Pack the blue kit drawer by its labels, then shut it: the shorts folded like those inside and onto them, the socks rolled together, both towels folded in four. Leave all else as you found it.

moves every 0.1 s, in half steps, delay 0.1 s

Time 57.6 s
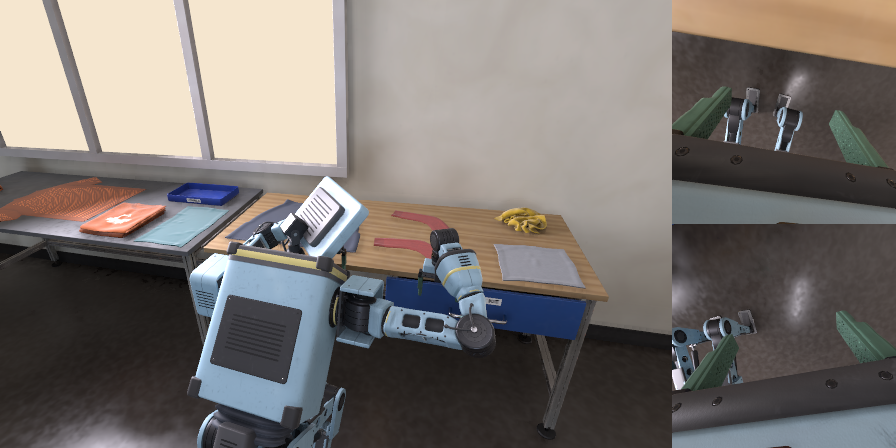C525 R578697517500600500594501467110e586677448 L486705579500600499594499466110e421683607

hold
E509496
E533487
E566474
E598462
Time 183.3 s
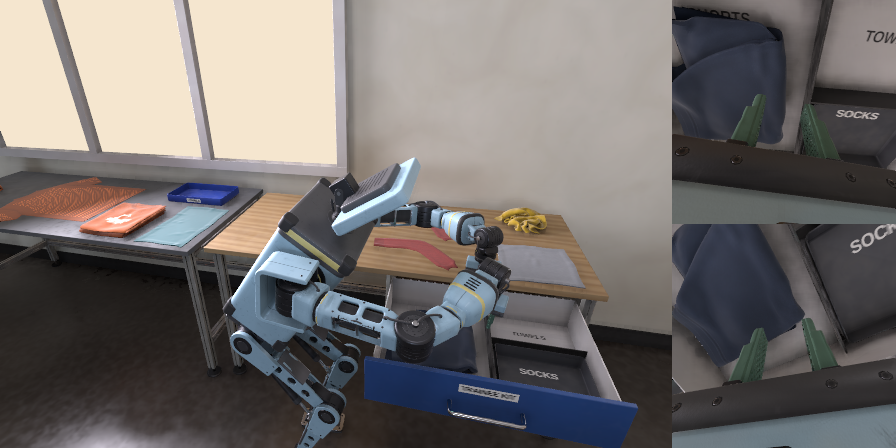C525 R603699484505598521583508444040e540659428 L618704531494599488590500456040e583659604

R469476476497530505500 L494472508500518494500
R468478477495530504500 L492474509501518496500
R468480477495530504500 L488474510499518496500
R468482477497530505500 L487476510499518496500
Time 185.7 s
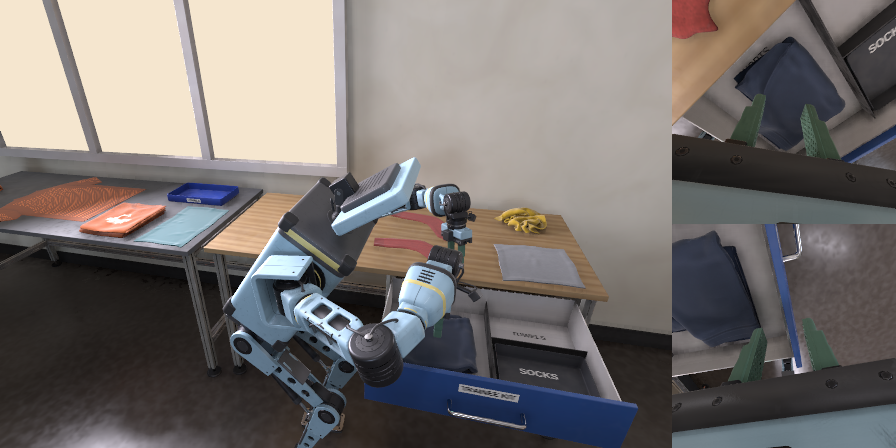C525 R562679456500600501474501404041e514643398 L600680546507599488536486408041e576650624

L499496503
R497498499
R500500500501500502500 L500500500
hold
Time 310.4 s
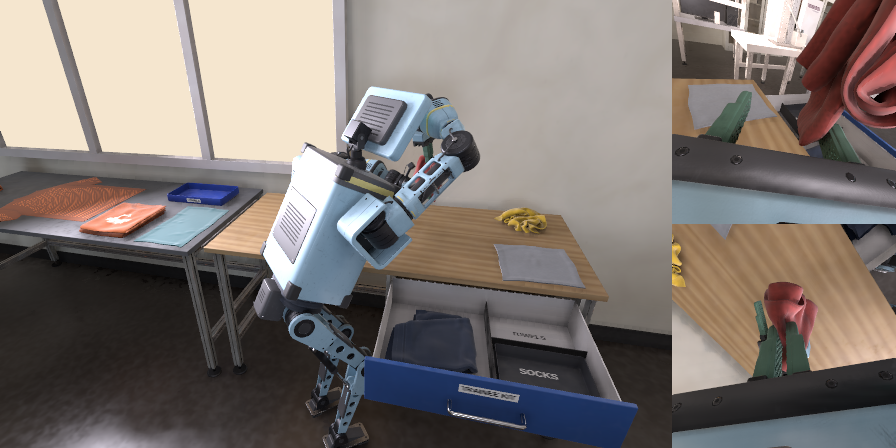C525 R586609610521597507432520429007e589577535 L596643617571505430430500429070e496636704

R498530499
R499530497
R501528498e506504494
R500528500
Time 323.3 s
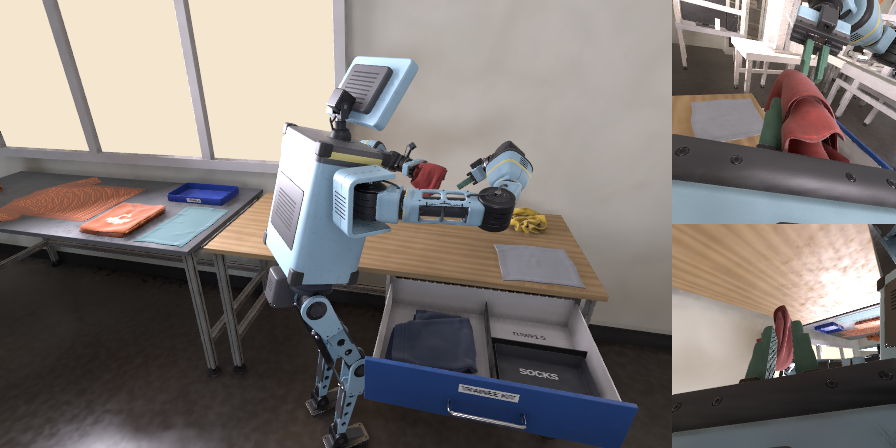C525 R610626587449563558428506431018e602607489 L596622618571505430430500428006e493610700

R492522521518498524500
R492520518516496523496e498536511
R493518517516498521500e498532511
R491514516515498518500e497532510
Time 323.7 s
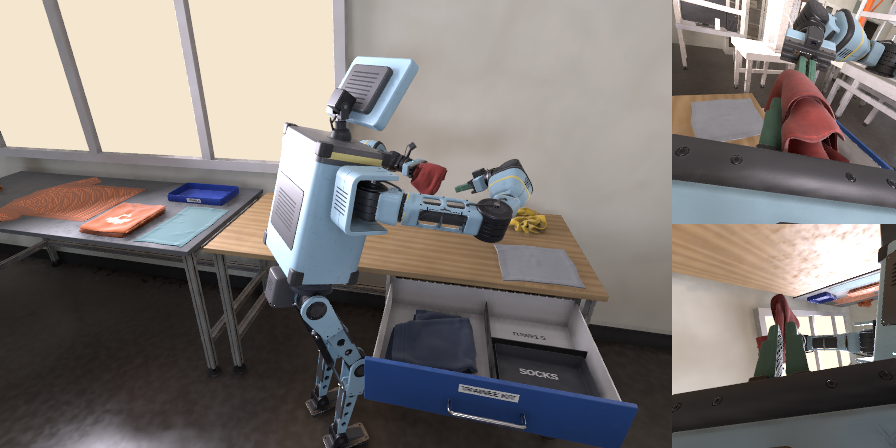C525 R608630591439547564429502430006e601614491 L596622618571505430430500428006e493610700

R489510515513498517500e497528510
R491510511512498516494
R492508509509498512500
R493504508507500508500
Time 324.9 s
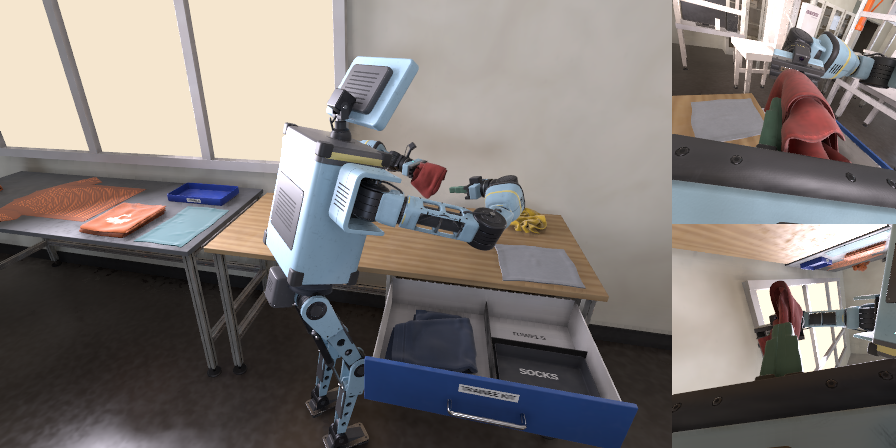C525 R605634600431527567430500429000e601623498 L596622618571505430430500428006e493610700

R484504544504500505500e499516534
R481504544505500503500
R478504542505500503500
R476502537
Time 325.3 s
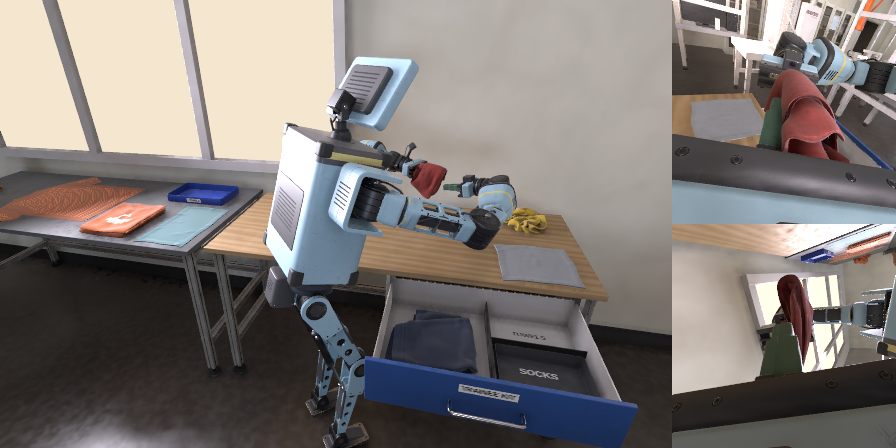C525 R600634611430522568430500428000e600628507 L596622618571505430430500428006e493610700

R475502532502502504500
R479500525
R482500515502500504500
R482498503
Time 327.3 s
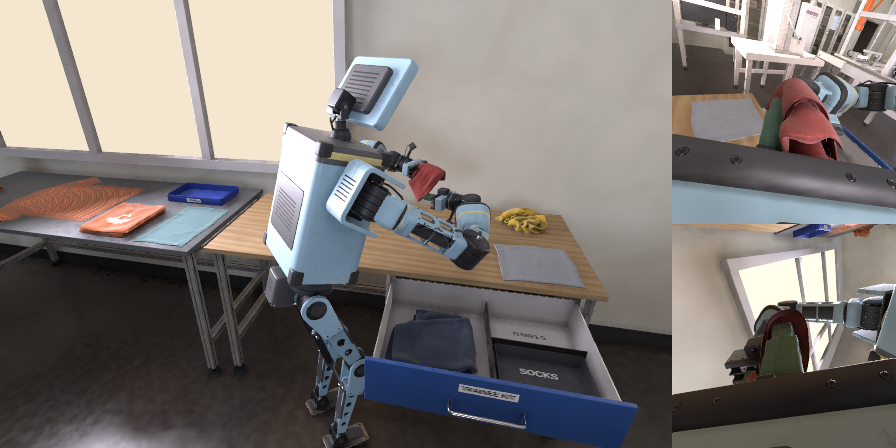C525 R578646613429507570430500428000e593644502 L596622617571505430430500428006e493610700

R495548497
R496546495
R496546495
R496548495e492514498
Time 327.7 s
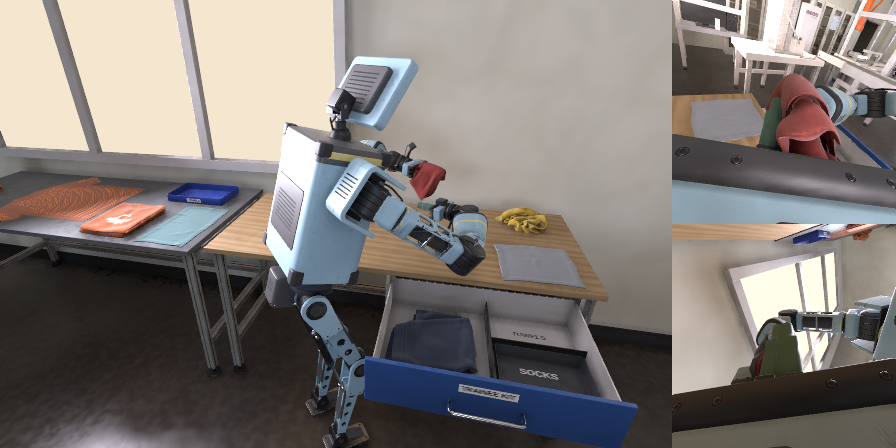C525 R577657612429507570430500428000e590649502 L596622618571505430430500428006e493610700

R498546496
R498542496
R497538498
R497528498
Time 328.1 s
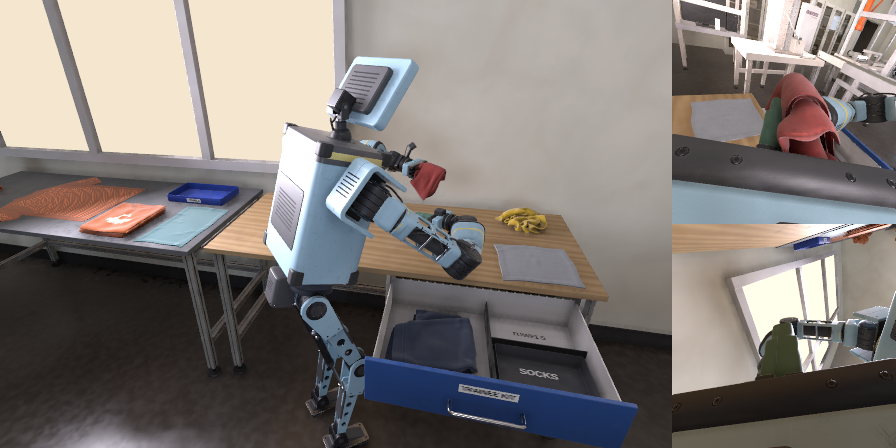C525 R576667611429507570430500428000e588652503 L596622618571505430430500428006e493610700

R497522498
R498512499
hold
hold
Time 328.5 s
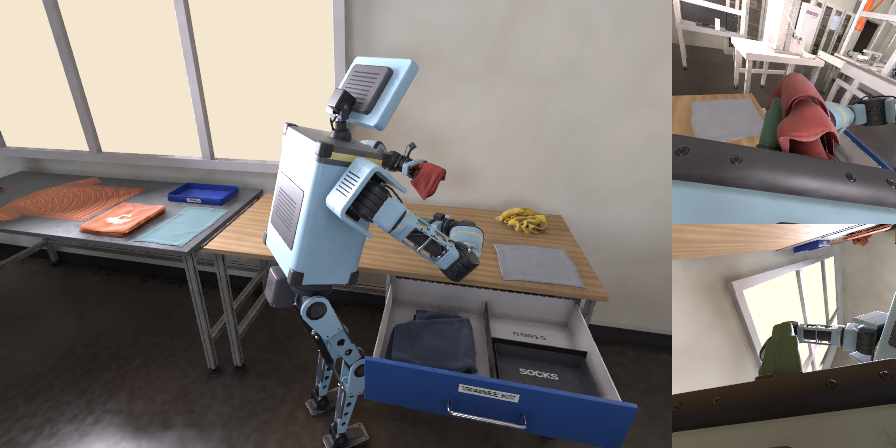C525 R576670611428507569430500428000e587654503 L596622618571505430430500428006e493610700

hold
R500500500500502500500
hold
hold
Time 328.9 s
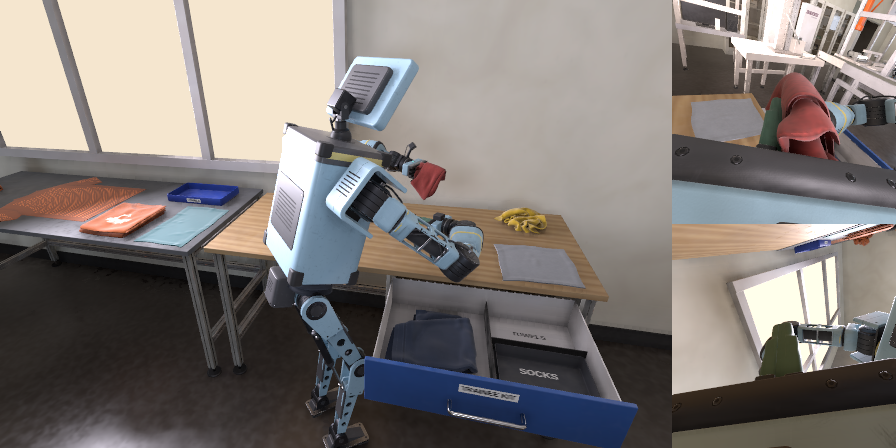C525 R576670611429508570430500429000e587654502 L596622618571505430430500428006e493610700

R509498492500500500514
R519498483
R529494478
R536488475500500500512
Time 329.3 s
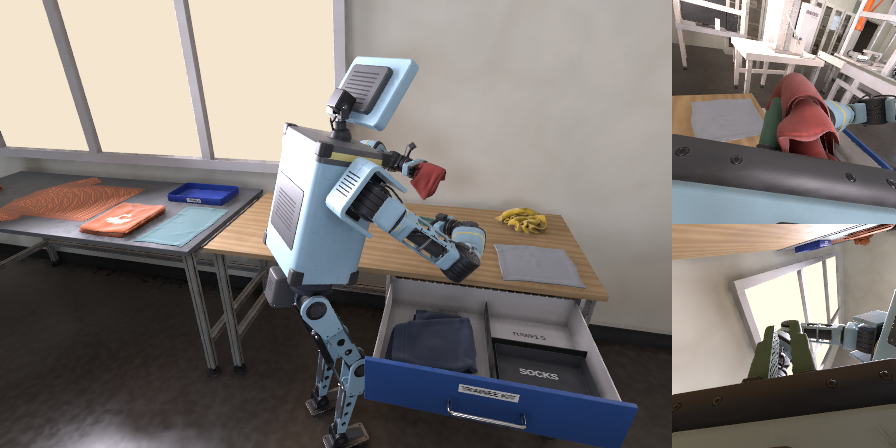C525 R579669609429508570430500429014e587653501 L596622618571505430430500428006e493610700

R545478475
R547472479500498500512
R547464483
R541456489500500500512
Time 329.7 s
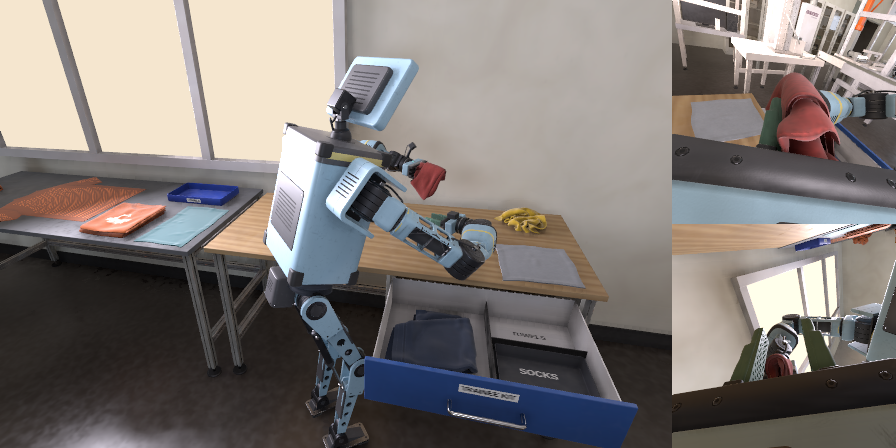C525 R588664604429508570430500429039e589650499 L596622617571505430430500428006e493610700

R535452495
R530448501500500500509
R519448507e509486512
R508454509500500500505
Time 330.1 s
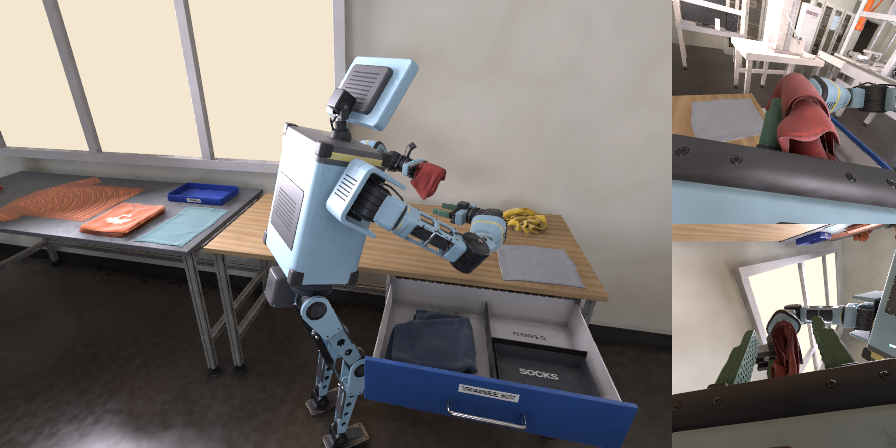C525 R596651603429508570430500429060e593644501 L596622618571505430430500428006e493610700

R499464509
R498472508
R497486505
hold
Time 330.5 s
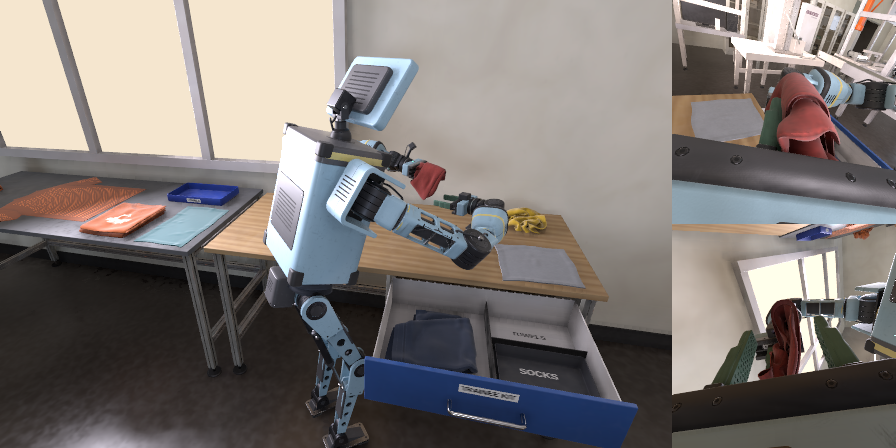C525 R596646605429508570430500429065e594642502 L596622618571505430430500428006e493610700

R500500500
hold
R500498500
R493498508
R485498514
R475498523501500503500
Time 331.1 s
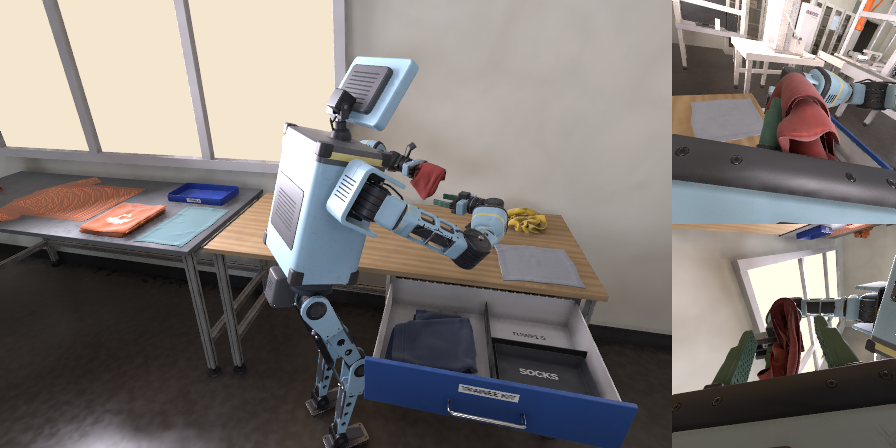C525 R595645606429508570430500429065e594643503 L596622617571505430430500428006e493610700

R469496529
R467494532502500501500
R468494530502500501500
R467496529502500504500
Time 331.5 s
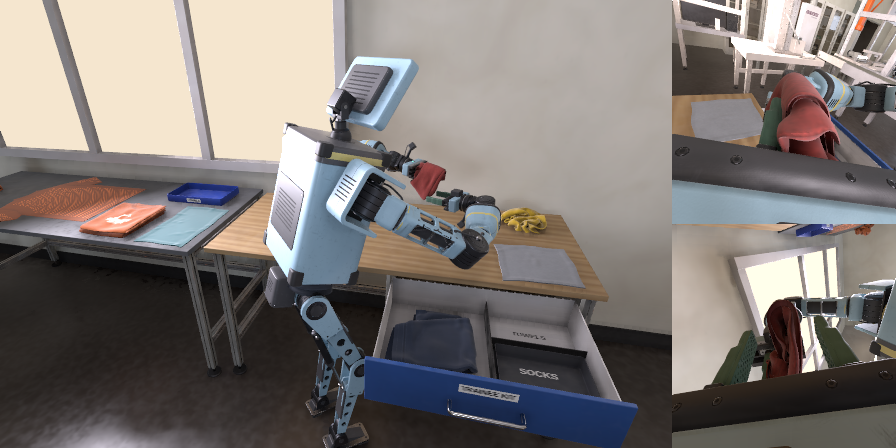C525 R589644611429506570430500429065e593644505 L596622618571505430430500428006e493610700

R468496530
R476496525e501500514
R483496518e502496508
R491498508502500501500
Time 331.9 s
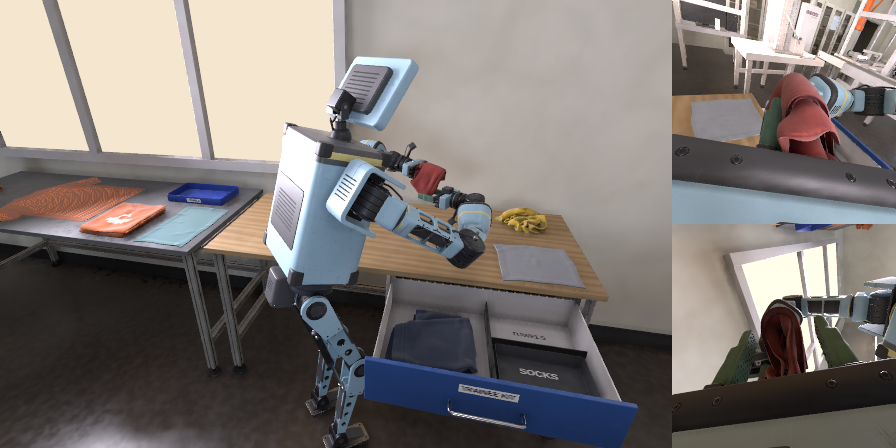C525 R582643618429504570430500429065e592645509 L596622618571505430430500428006e493610700

hold
hold
R500500500500500500475
R500500500
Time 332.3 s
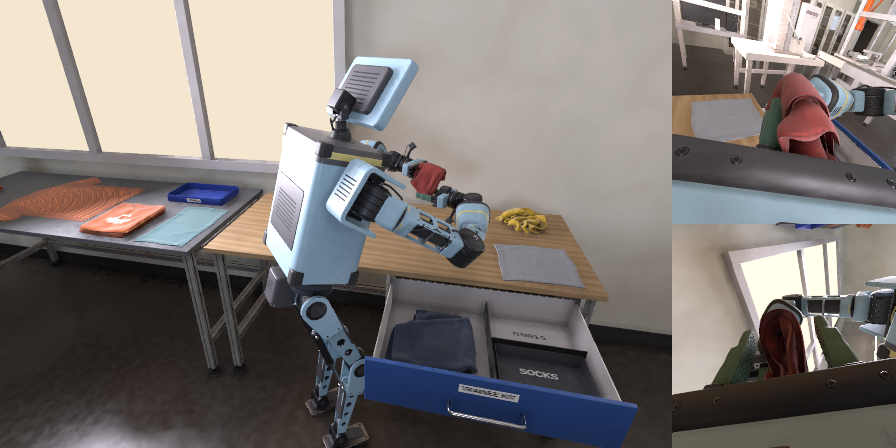C525 R581643619429503570430500429065e592646509 L596622618571505430430500428006e493610700

hold
hold
R500500500500500500475
hold
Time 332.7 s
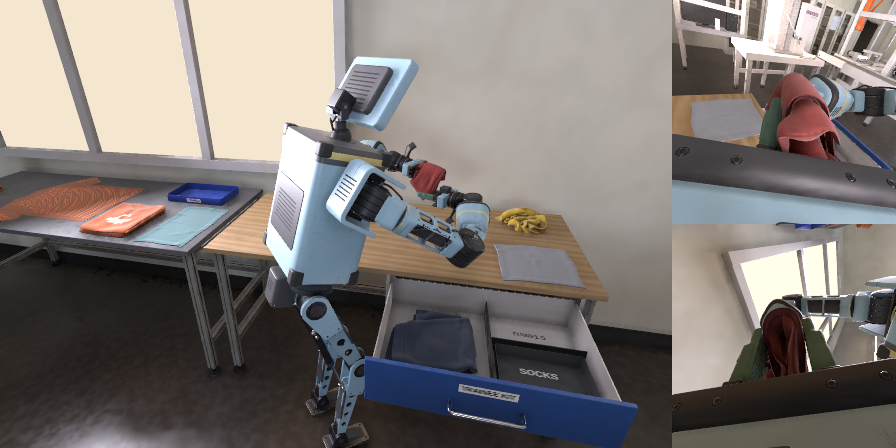C525 R581643619429503570430500429040e592646509 L596622618571505430430500428006e493610700

hold
hold
R500500500500500500493
R500500500500500500493
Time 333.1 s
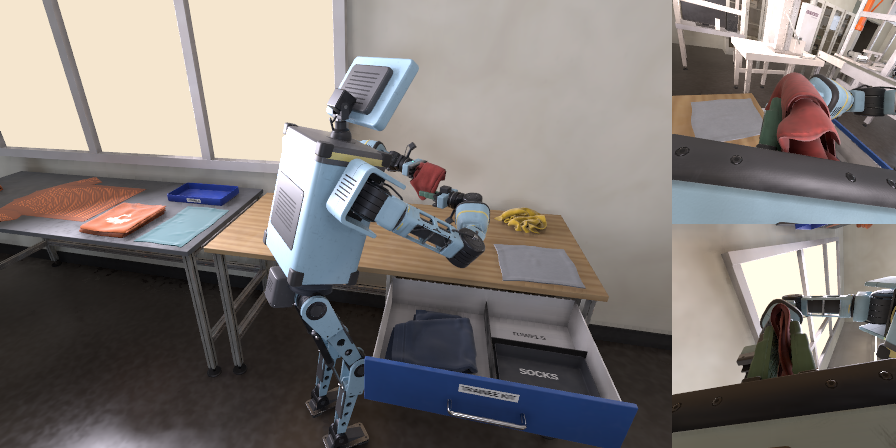C525 R581643619429503570430500429009e592646509 L596622618571505430430500428006e493610700

hold
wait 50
R496498495496500502500
R492496490494500506500
R489494487492500507500
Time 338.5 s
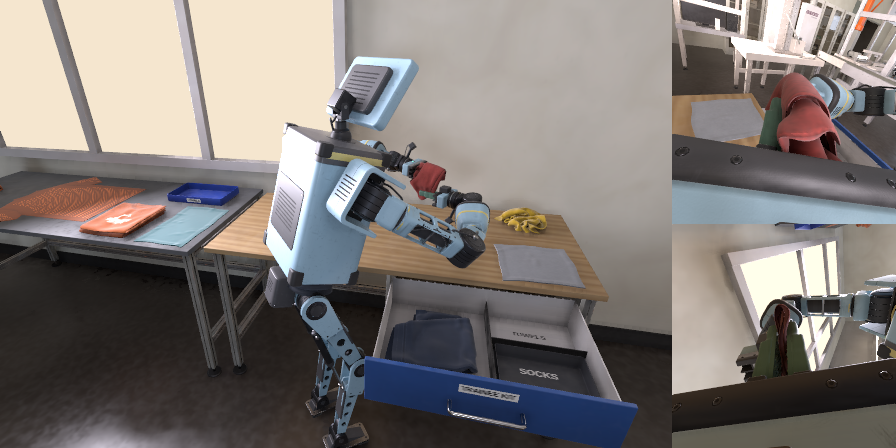C525 R581643618429503570430497429008e592646508 L596622618571505430430500428006e493610700

R487492483490500508500
R485488482489500510500
R484486479487500514500
R481480477485500514500
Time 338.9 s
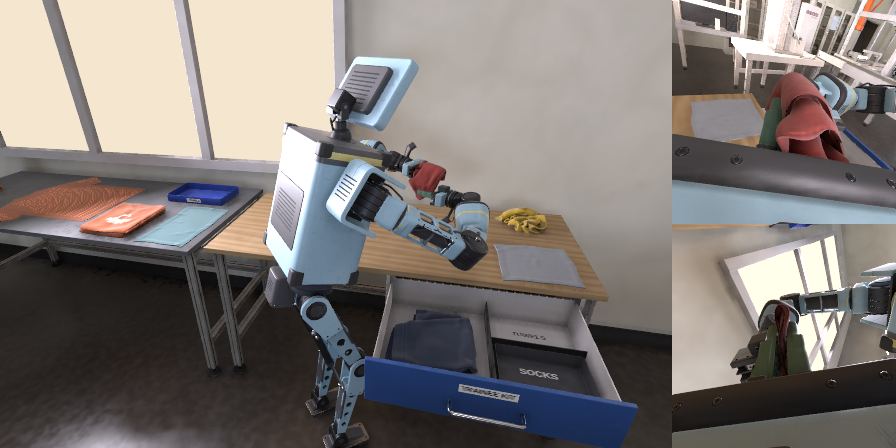C525 R578641615429504570430487430008e593645504 L596622618571505430430500428006e493610700

R481476477484500516500
R481472477483498518500e499498478
R483470478483498518500e500496479
R484466479481500517500e506484478
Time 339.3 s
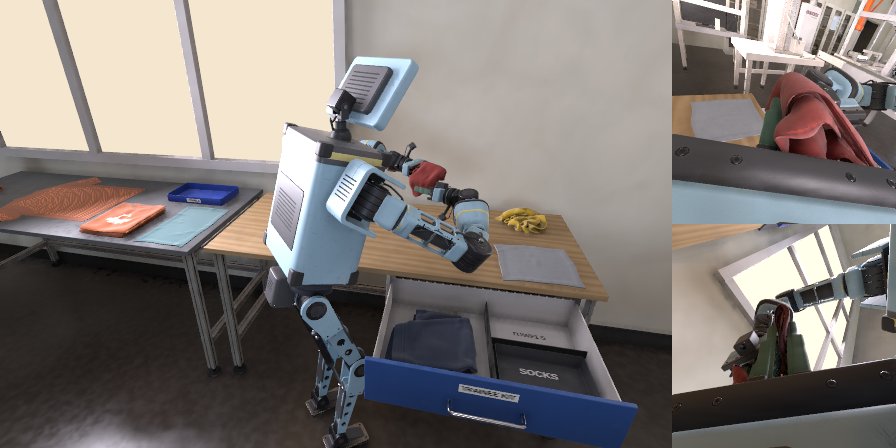C525 R573634609428503569434467433008e593643498 L596622618571505430430500428006e493610700

R488462481481500517500e509478480
R490460485483500518500e509476484
R493460489482500519500e509474489
R493460492483498518500e511472493
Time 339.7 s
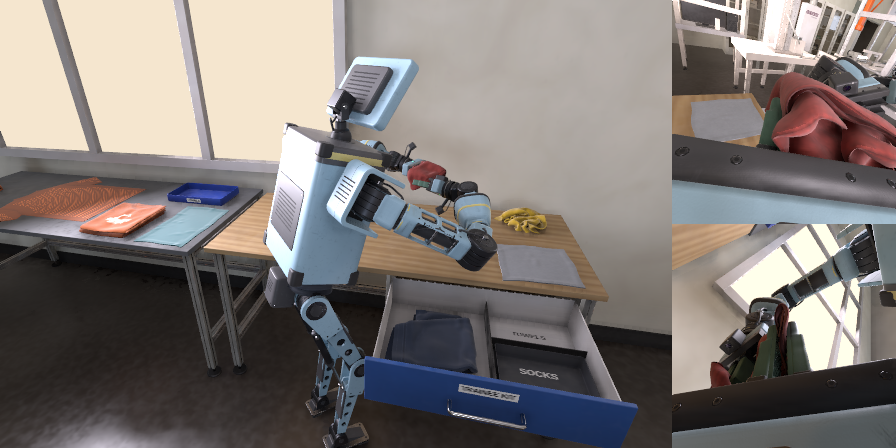C525 R571627606428503569438451438008e595639494 L596622617571505430430500428006e493610700

R497458494483498518500
R501458498480500518500
R504456500481500517500
R506460501483500518500
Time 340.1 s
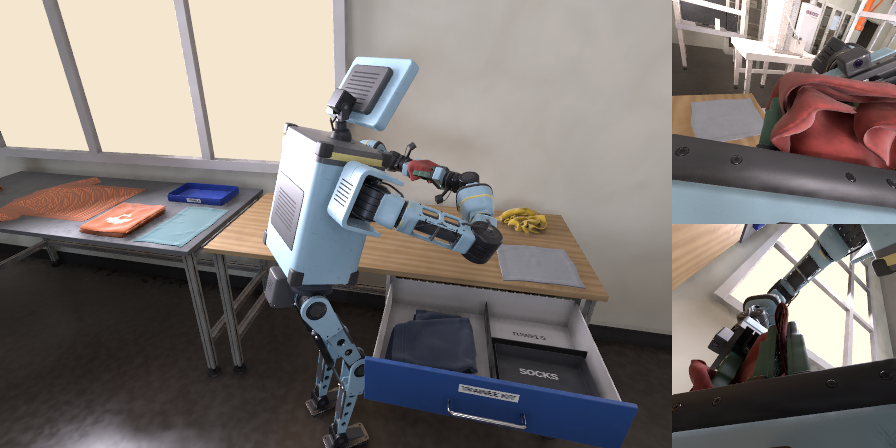C525 R571617605427503568447435446008e597632493 L596622617571505430430500428006e493610700

R509462505484500516500
R509466508485500514500
R509470508487500514500
R509476508488500512500
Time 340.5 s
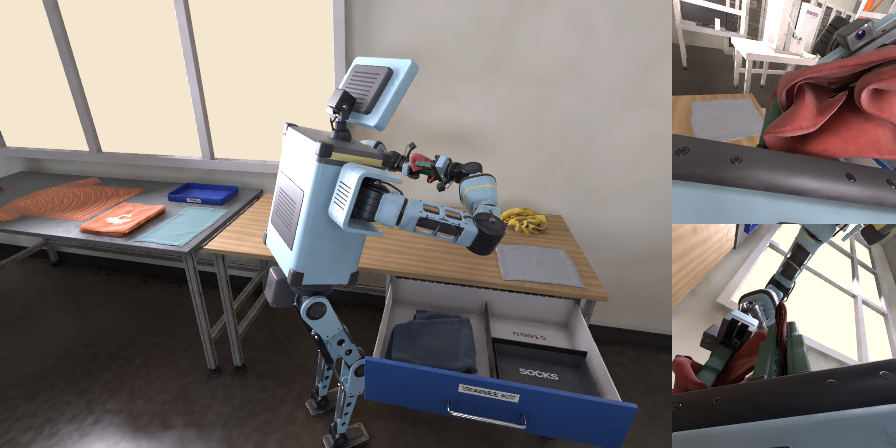C525 R573609606427503568455423455008e600626495 L596622618571505430430500428006e493610700

R509480508489500510500
R508484507490500508500
R509488505494500506500
R505494503498500503500
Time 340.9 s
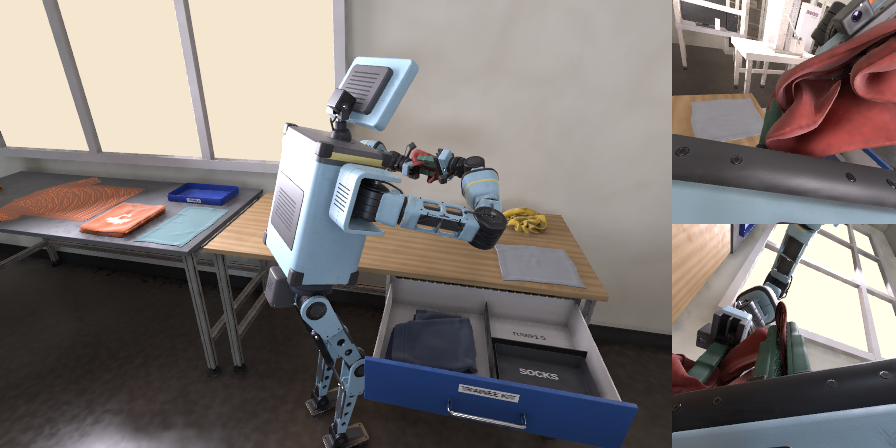C525 R575605608427502568461416461008e601622498 L596622618571505430430500428006e493610700

R502498501499500502500
hold
hold
R497504498504500498500
R494510494506500494500
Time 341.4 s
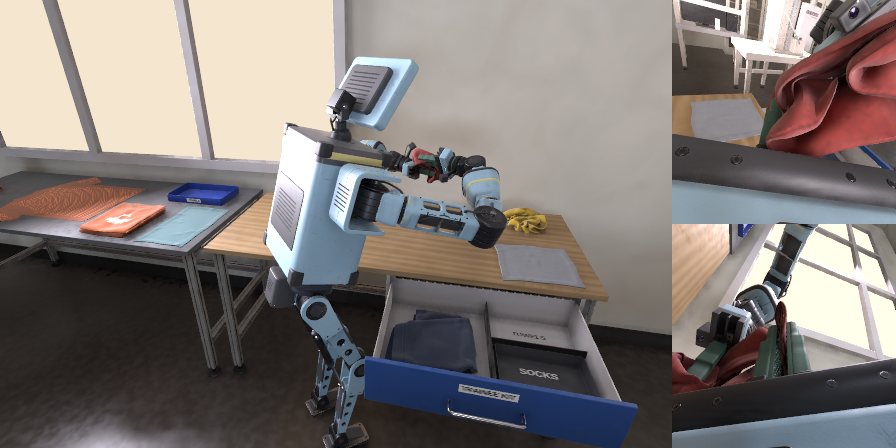C525 R575604608427502568462416461008e601623498 L596622618571505430430500428006e493610700

R491516492507500492500
R491520492510500492500
R491524492512500488500
R491528492513500486500
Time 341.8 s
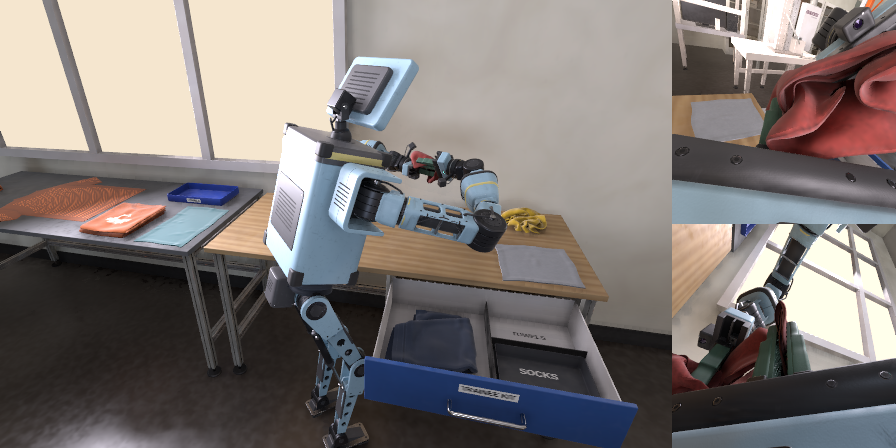C525 R573608606427502568458420457008e600625496 L596622618571505430430500428006e493610700

R491532492515500486500
R490536494518500485500
R492538498518500485500
R496542500517500482500
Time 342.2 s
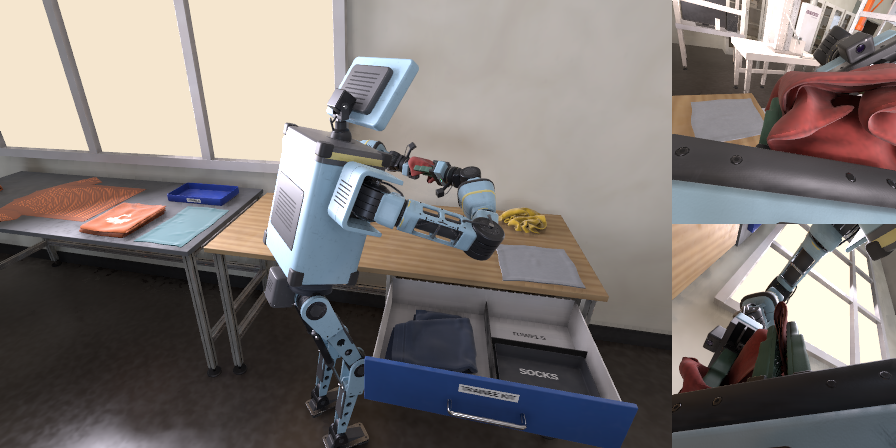C525 R571616605427503568448433447008e597632494 L596622618571505430430500428006e493610700

R499542502517500482500e489522498
R501542505517500482500e490522501
R504542509519500483500e490526506
R507542511519500483500e489528510
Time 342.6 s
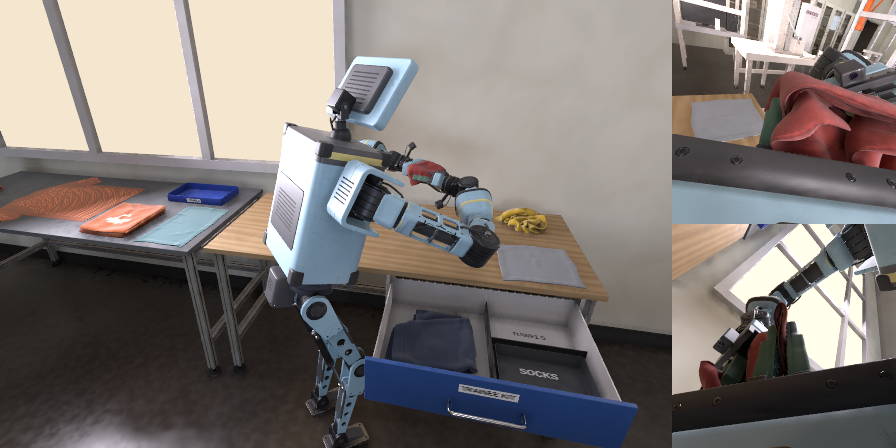C525 R571625605427503569440448439008e595638494 L596622618571505430430500428006e493610700

R511538513517500482500
R512536516517500482500
R514536520518500481500
R517534522518502481500
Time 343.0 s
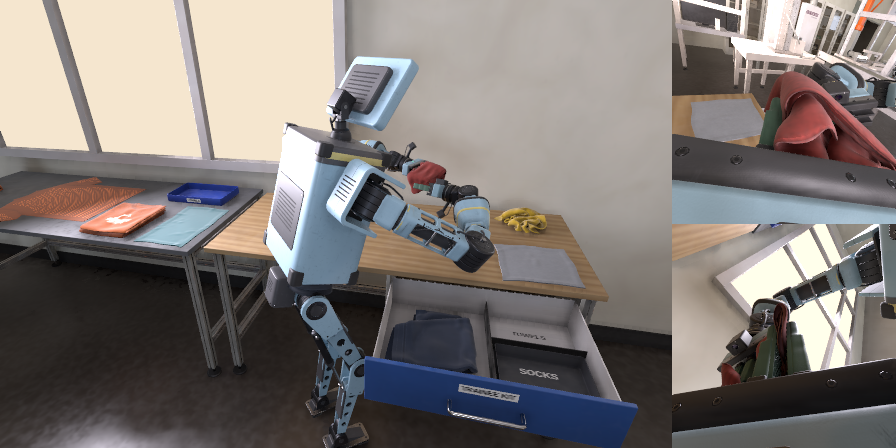C525 R573634609428503569434466433008e593643498 L596622617571505430430500428006e493610700

R519530523519502483500
R519524523518500485500
R519520523515500486500
R517516522513500486500
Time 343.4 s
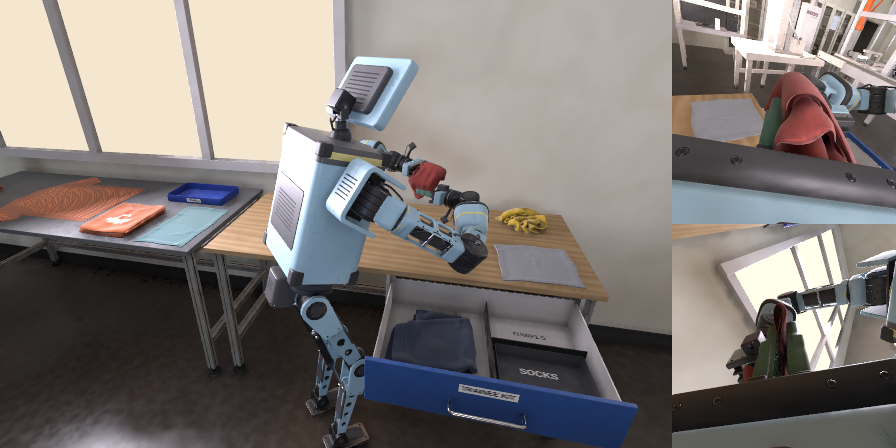C525 R577640614428503570431485429008e591647504 L596622618571505430430500428006e493610700

R514512520512500488500
R513508517511502490500
R513508514508502491500
R510506511506500494522
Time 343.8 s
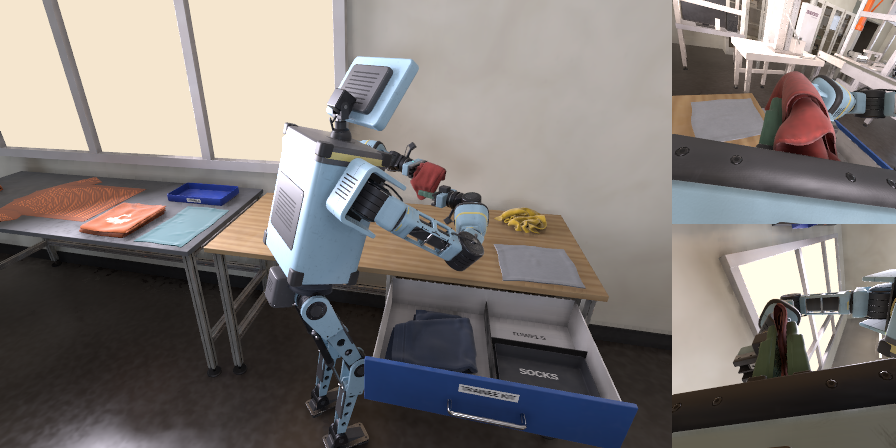C525 R580643618429503570430497429008e591648509 L596622618571505430430500428006e493610700

hold
R502500501501500498500
hold
R503500499
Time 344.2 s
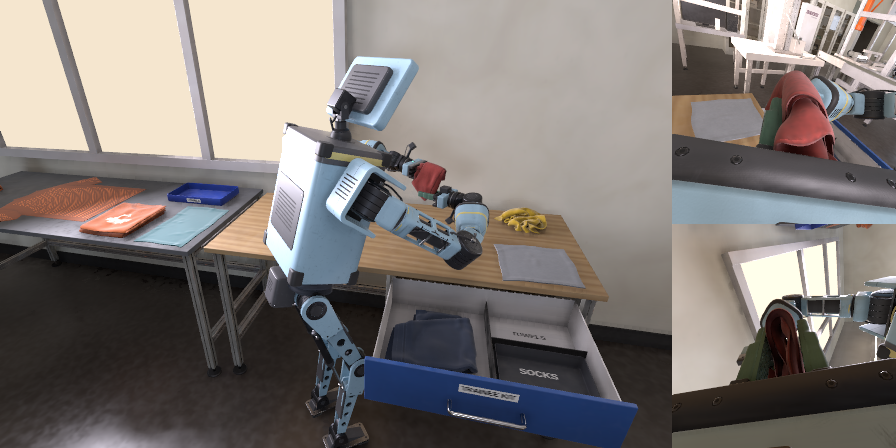C525 R581643619429504570430500429030e591648510 L596622618571505430430500428006e493610700

R508500493
R518498485500500500506
R528496475
R537494468
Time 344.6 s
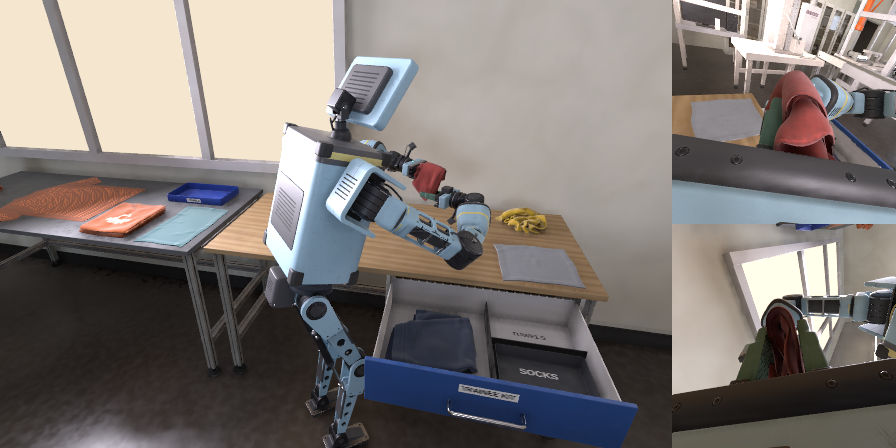C525 R584643617429504570430500429034e591647509 L596622618571505430430500428006e493610700

R541494469
R541492469
R540488470
R539488472
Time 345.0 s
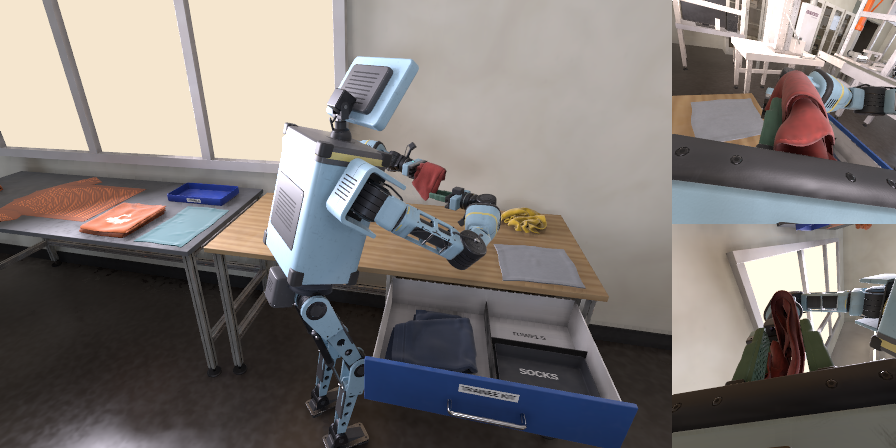C525 R594641609429504570430500429036e593645506 L596622618571505430430500428006e493610700

R532488477
R521488484
R510492492e506488494
hold
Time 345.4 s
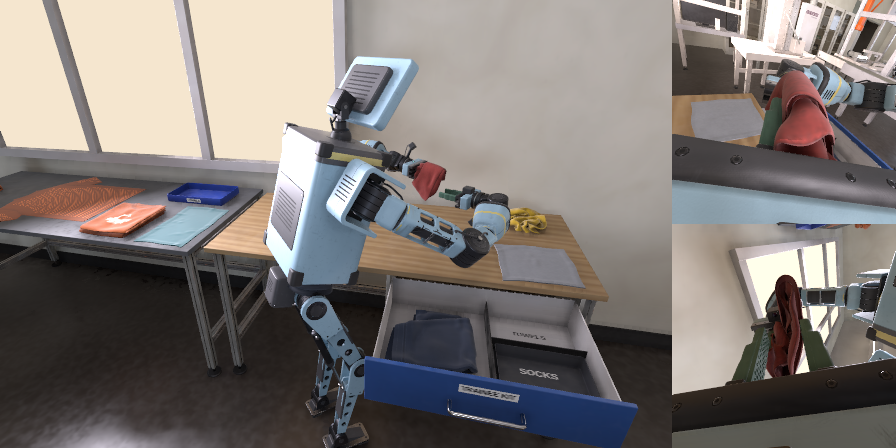C525 R600638605429504570430500429036e594642504 L596622618571505430430500428006e493610700

hold
hold
R503500511500500500503
R504498521500500500497
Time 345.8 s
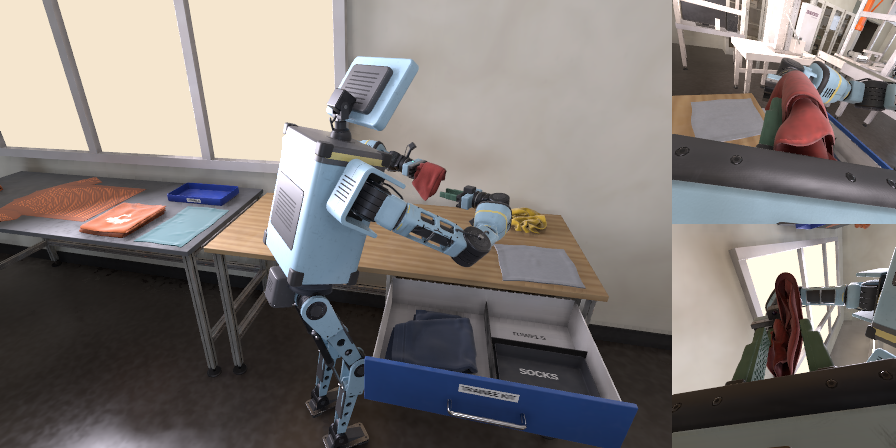C525 R600638605429504570430500429036e594642505 L596622618571505430430500428006e493610700

R500494528
R497492533500500500496
R491492536
R485492533
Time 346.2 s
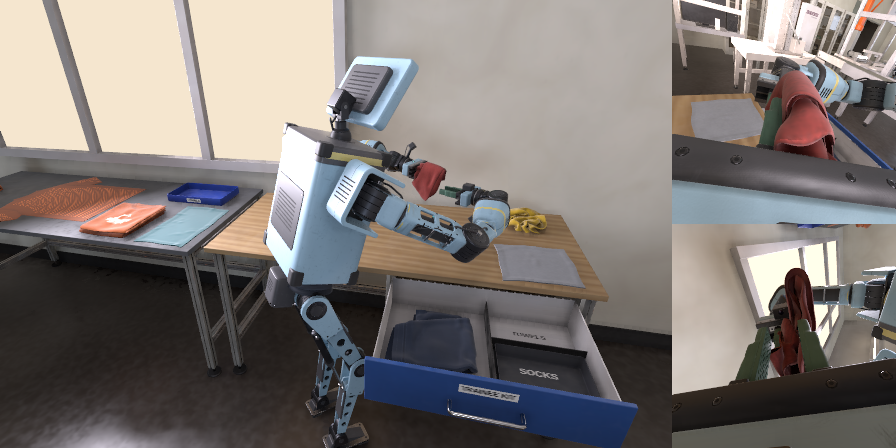C525 R600637612429504570430500429031e594641512 L596622618571505430430500428006e493610700

R483494525
R485498517
R482500503
R477500491500500500503
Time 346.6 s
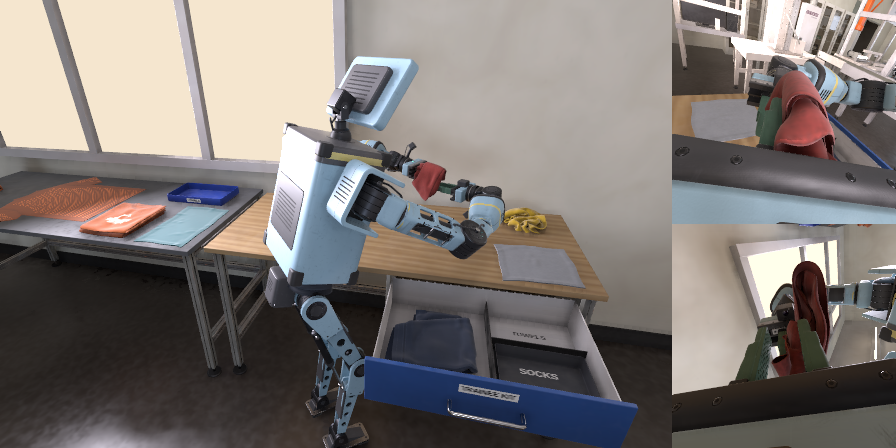C525 R596636617429504570430500429031e594641513 L596622618571505430430500428006e493610700

R476500486500500500503
R475500488500500500496
R478500501
R478498517
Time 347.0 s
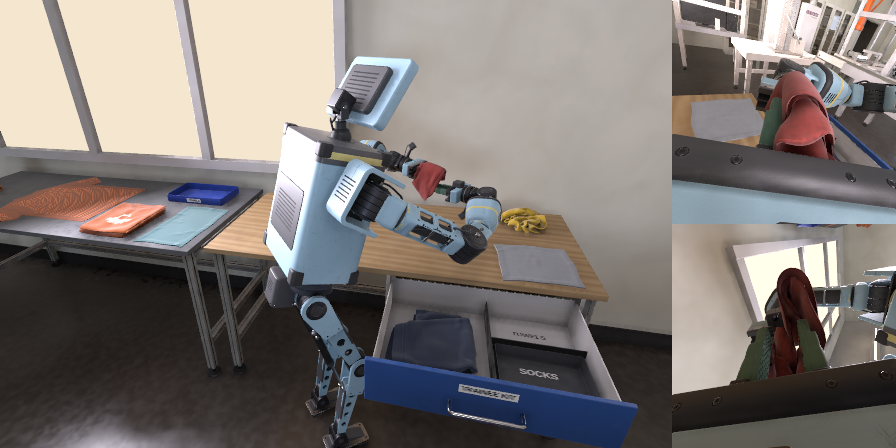C525 R591636614429504570430500429030e593643509 L596622617571505430430500429006e493610700

R475500527
R470500531e500500516
R472500528
R476500521500500500490
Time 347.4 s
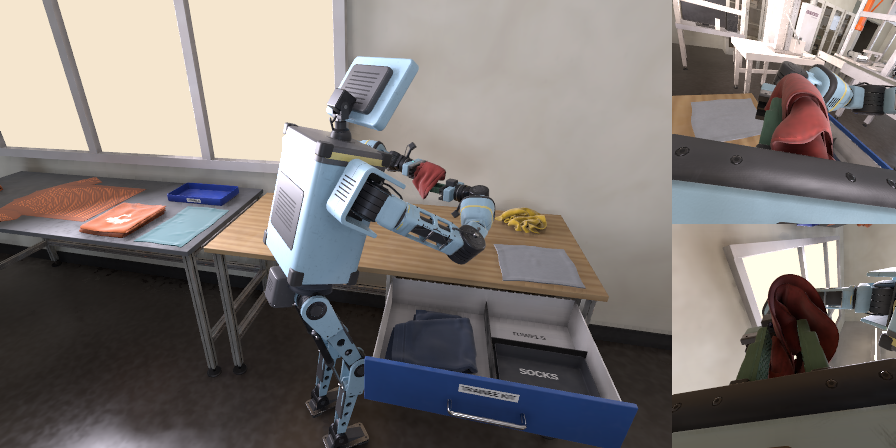C525 R585636620429504570430500429030e593644513 L596622618571505430430500428006e493610700

R485500510500500500490
R493500500500500500490
R498500496500500500490
hold
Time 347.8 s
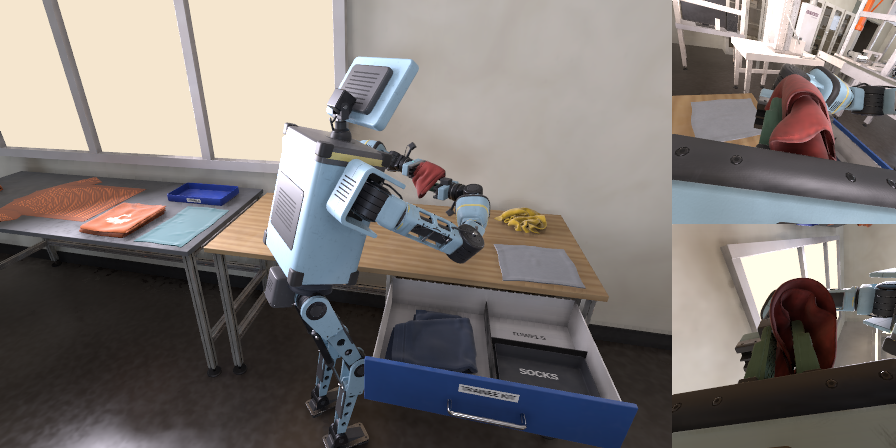C525 R582636622429504570430500429011e593644513 L596622618571505430430500428006e493610700

hold
R500500500500500500495
R500500500500500500495
hold
